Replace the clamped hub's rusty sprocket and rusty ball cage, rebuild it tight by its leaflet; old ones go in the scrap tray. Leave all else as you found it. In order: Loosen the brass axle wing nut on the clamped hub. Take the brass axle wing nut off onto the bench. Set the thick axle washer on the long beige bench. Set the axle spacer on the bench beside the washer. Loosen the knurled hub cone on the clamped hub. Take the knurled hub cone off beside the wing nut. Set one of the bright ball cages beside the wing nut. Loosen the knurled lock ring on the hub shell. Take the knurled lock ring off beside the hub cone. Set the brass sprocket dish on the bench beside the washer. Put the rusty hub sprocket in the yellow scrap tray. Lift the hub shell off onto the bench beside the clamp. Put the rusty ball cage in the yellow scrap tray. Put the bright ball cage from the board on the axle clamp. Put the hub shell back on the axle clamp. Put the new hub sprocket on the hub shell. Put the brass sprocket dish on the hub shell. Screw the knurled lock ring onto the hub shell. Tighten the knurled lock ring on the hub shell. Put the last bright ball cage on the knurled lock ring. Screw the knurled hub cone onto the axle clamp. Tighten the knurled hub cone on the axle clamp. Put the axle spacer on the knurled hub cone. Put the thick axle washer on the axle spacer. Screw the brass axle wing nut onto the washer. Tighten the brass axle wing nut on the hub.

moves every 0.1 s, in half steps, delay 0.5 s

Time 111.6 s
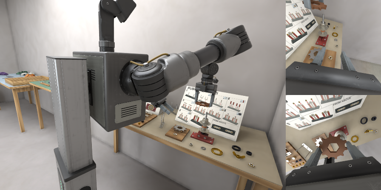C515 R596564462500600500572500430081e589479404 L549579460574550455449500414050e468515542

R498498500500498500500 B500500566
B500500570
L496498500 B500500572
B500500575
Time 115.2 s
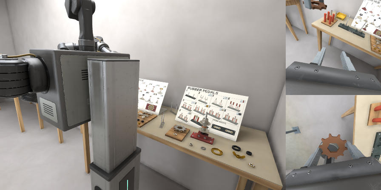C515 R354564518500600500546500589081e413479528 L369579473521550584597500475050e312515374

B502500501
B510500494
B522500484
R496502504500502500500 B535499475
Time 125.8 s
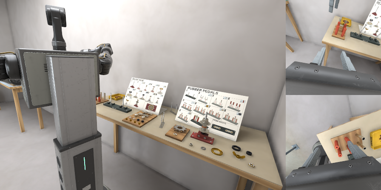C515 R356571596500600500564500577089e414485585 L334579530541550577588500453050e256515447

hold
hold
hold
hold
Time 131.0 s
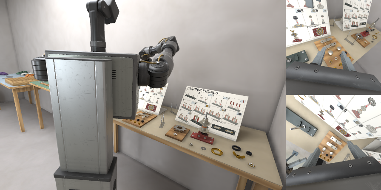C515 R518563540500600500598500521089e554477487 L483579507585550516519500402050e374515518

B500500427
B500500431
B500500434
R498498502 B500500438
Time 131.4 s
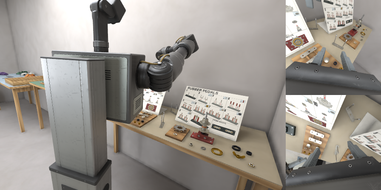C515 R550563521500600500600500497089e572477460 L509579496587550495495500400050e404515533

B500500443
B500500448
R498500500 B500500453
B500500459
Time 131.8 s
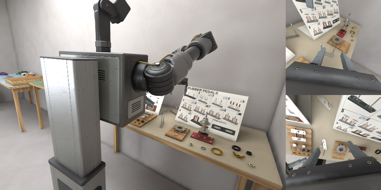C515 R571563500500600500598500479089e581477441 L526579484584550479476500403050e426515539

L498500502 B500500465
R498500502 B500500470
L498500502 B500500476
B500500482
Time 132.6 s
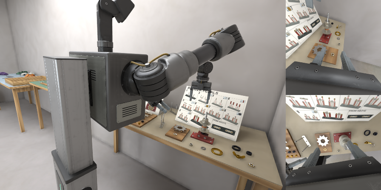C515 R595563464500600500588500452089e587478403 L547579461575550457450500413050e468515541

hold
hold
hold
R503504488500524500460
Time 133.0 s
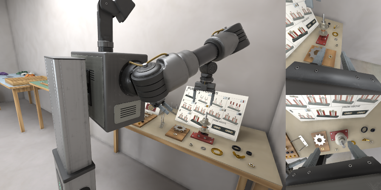C515 R597563459500600500586500449089e587477400 L548579458574550454448500415050e471515541

R508510477500552500460
R515518459500582502460e521510464
R520520451500596502469e522508456
R518518455500588500500
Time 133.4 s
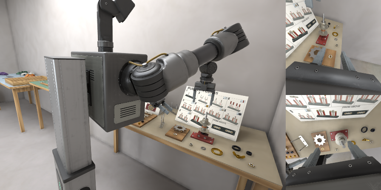C515 R597563460500600500586500449089e587477400 L548579458574550454448500415050e471515541

R511512469500564500500
R503506486500534500500
R500502496
R500500500500502500500
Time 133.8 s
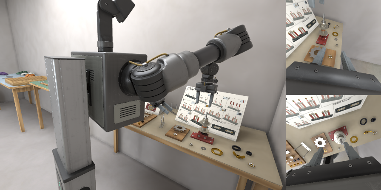C515 R598565456500600500566500425059e590479396 L548579458574550454448500415050e470515541

R500500500
hold
hold
hold
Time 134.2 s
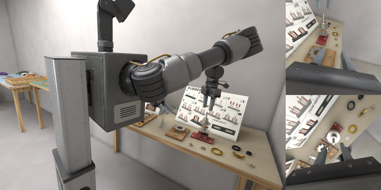C515 R601568449500600500524500403042e593482390 L548579458574550454448500415050e470515541

R500522500
R502546498
R502566498
R502570498
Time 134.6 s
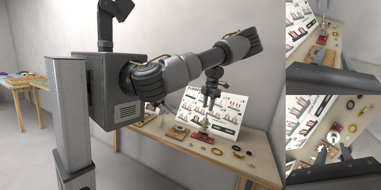C515 R601568449500600500524500403042e593482390 L548579458574550454448500415050e470515541

R500564498
R500552500
R498532500
hold
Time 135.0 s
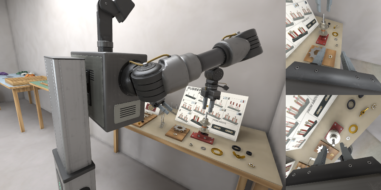C515 R601572449500600500524500403042e594485390 L548579458574550454448500415050e470515541

R500500500
R500498500500500500477
hold
hold
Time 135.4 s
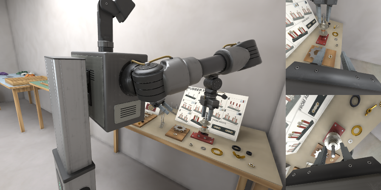C515 R601586449500600500524500403042e596494392 L548579458574550454448500415050e470515541

hold
R500500500
hold
hold
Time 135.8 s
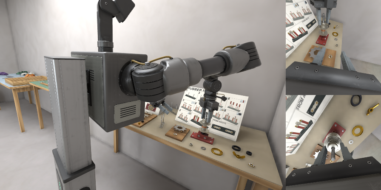C515 R601586449500600500524500403042e597494392 L548579458574550454448500415050e470515541

hold
R500476500
R500448500e490460497
R500420500
R498406500500500498500
R498400500e477432492
R500400500e470426496
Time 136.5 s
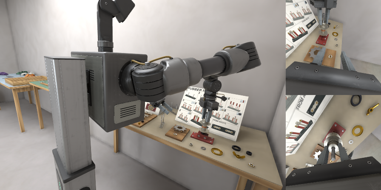C515 R601586449500600500524500403031e596493392 L548579458574550454448500415050e470515541

R500406500e470434496
R500414500e474444496
R511432493500504500500e476454494
R524452482500506500500e481460488
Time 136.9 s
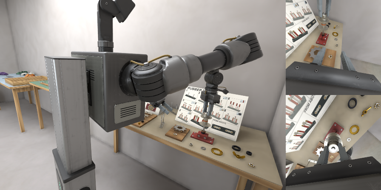C515 R601571449500600500524500403031e593481390 L548579458574550454448500415050e470515541

R545484467500510500500e495484482
R562512457500514500500e514508475
R576540450500518500500e526530472
R576556450500518500500e532546472
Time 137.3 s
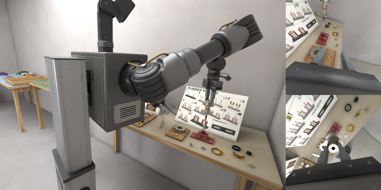C515 R601555449500600500524500403031e589472389 L548579458574550454448500415050e470515541

R557574460500514500500
R536584473500510500500
R515586489
R504586496500502498500
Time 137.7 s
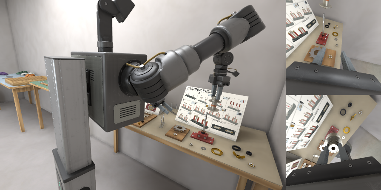C515 R609550443500600500518500402031e588468385 L548579458574550454448500415050e470515541

R498586500e522562504
R498586500e520566504
R498586500
R498584500
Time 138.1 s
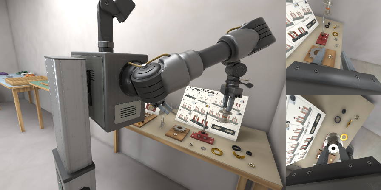C515 R622567435499600500507500400031e595481381 L549579458574550454448500415050e470515541

R498570500
R498552500
R498528500
hold
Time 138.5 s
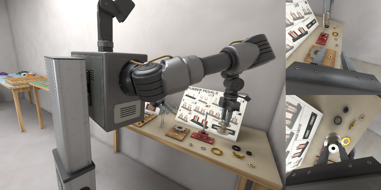C515 R622585435500600500507500400031e599494382 L548579458574550454448500415050e470516541

hold
hold
R500500500500500500511
R500496498 L502498500500500500486
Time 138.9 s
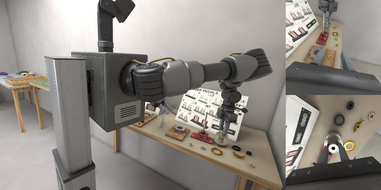C515 R622599435500600500507500400031e600502383 L548579458574550454448500415050e470515541

R500476496 L520494496504500502500
R505452490500500500513 L545490492506498506500
R520440472 L576482484507496513500
R537444445 L596478480511496519500
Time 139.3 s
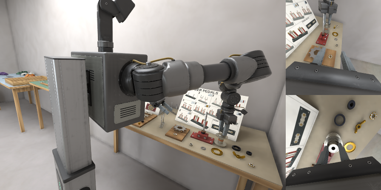C515 R622599435500600500507500400031e600502383 L548579458574550454448500415050e470515541

R553454420 L610472477512496521500e590416409
R559466408 L614470475512496521500e584430402
R552476422 L612472477513496519500e576444398
R537482445 L612472479513496519500e571462395
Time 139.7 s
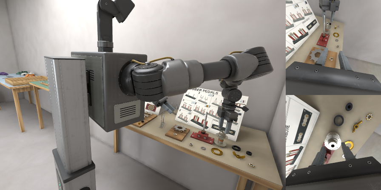C515 R623591433501600500507500400051e600497380 L556577457572554457448500414036e478509536

R518490471 L608472483513494519500e565474391
L602472484511494519500e559484388
L579478486509496515500
L555486490505498508500
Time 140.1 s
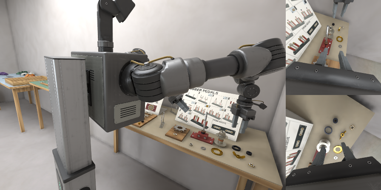C515 R634584416500600500507500400051e601493368 L579572452564567463450500413036e495495517

L528492496504498504500
hold
hold
hold
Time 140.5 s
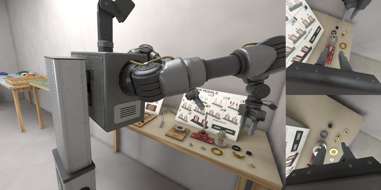C515 R637583413500600500507500400051e601492366 L599567448556577470453499412036e507491496

hold
hold
hold
hold
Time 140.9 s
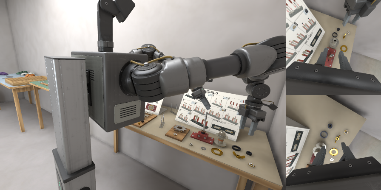C515 R637583413500600500507500400051e601492366 L603566448554579472454500411036e509492491

L498520500
L500542498
L500562498
L500566500
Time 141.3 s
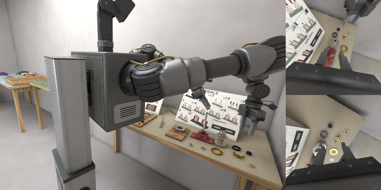C515 R637583413500600500507500400051e601492366 L603566448554579472454500411036e509492491

L500568500
L500568500
L498570500e506560502
L498568500e504564504
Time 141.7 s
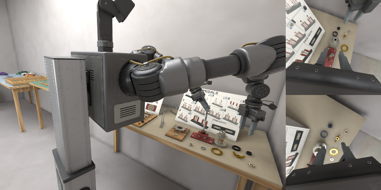C515 R637583413500600500507500400051e601492366 L603573447554579472454500411036e510497491

L500568500e506560500
L500568502e504558494
L500560500e498556496
L498550500
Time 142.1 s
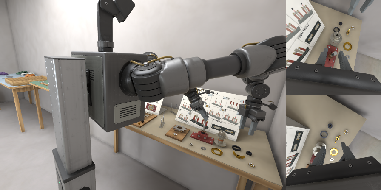C515 R637583413500600500507500400051e601492366 L603587447554579472454500411036e512507491

L498528500
hold
L500500500
L500500500500502500477
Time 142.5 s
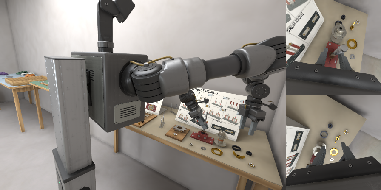C515 R637583413500600500507500400051e601492366 L603599448554579471454500411036e512516490

hold
hold
hold
hold
hold
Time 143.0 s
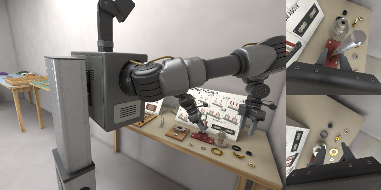C515 R637583413500600500507500400051e601492366 L603604448554579472454500411036e512523490

hold
hold
L500472500
L500446500
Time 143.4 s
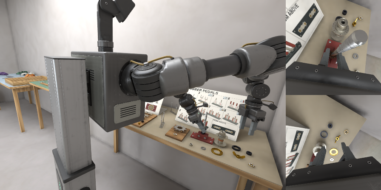C515 R637583413500600500507500400051e601492366 L603604447554579471453500412024e512523490

L500420500
L498410500
L498402502
L500404500
L500406498
L498410500
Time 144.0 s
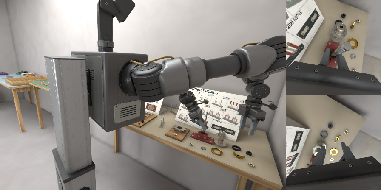C515 R637583413500600500507500400051e601492366 L603595447554579471453500412024e512516491

L496410504500498500500
L489412511500496500500
L469422536500488500500
L445440562500480500500
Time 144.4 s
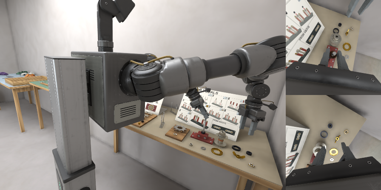C515 R637583413500600500507500400051e601492366 L603576447554579471453500412023e511503493

L423466586500472500500
L412490599500470500500e433470591
L405504605500468500500e427478590
L405508607500466502500e425480582
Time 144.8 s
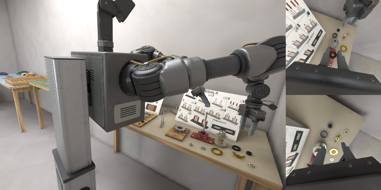C515 R637583413500600500507500400051e601492366 L600559450555579473456500410023e507491496

L403508605500464502500e424484576
L403508605500466502500e422486570
L403508607500466500500e419488564
L403508607500466500500
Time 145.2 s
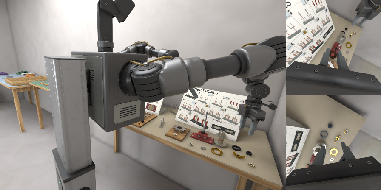C515 R637583413500600500507500400051e601492366 L586554466560578483473501404023e497485510

L403508607500464502500
L403506607500464502500
L401506606500464502500e412492543
L401506604500466500500e409494539
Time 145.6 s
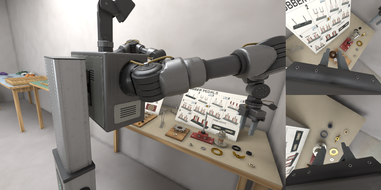C515 R637583413500600500507500400051e601492366 L567555487562579498496500400023e482482525

L399506606500466500500e407500535
L401508606500466502500e405506533
L401506608500464502500e401508528
L401506606500464502500e404512522
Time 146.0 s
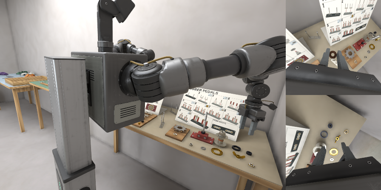C515 R637583413500600500507500400051e601492366 L545557511560579514523500403023e460480539

L401504604502464500500e402516518
L399506604502466500500e401520514
L399504604500466500500
L399504604500466500500
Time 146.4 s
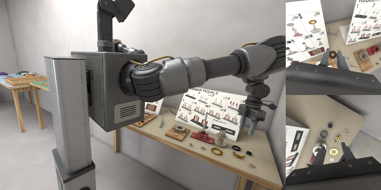C515 R637583413500600500507500400051e601492366 L525558532555579528546499411023e440481546

L400506602500464502500
L402506600500464500500e418528495
L400504602500464500500e418528491
L400504602502466500500e427526488
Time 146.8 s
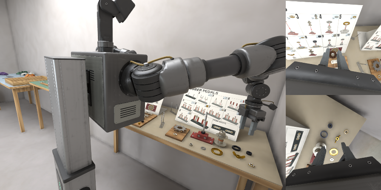C515 R637583413500600500507500400051e601492366 L505559553547579540566499424023e419485549

L400504602502466502500
L400504602502466502500
L400504600500466500500
L400504600500466500500
